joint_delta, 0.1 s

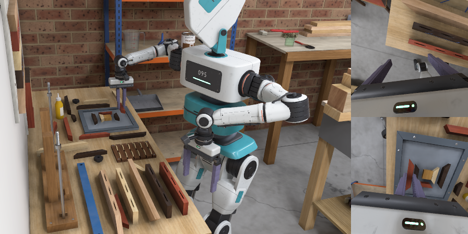R joints 95 131 -107 114 -99 80 -80, 142 -583 87, -1 0 -100, 91 -42 -1, 19. L joints 108 56 -117 117 -87 75 -121, 400 250 138, 0 0 -100, 0 -100 0, 128. Torso joints 362. Base. Camera 1347 1035 957, -65 -64 -42, -72 69 6

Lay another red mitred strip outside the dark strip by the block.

R501495477492491476501481
